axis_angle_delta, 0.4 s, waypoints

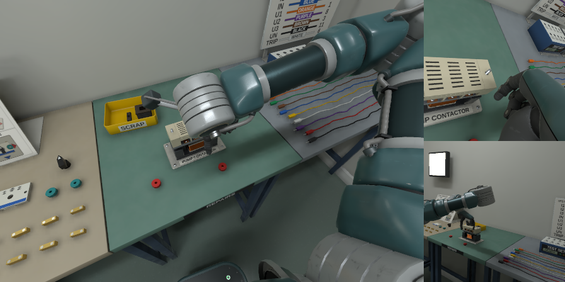R 408 -127 118, 1 0 -100, 81 -58 0, 45, tips 15 5 125, 15 88 125, 6 44 74, -10 39 65, -21 39 60. Base. Camera 124 -28 484, 59 -20 -78, -32 -95 0

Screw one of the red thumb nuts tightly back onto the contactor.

position: -2.9 -1.6 -5.9; rotation: 0.00 0.00 -1.00 27.8; gripper: 4.6; thumb: 0.0 0.0 0.0; index: 0.1 0.0 0.0; middle: 0.0 0.1 -0.1; ring: 0.0 0.1 0.1; little: 0.0 0.0 0.0
base: 0.0 0.0 0.0
